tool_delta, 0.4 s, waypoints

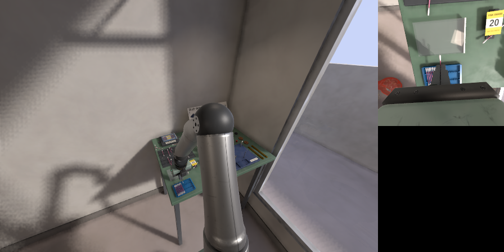R -50 671 486, -4 99 9, 90 0 43, 1. Base. Camera 718, 0 53 85, 100 0 0

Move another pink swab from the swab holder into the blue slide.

R478501500500499500499 B500500500
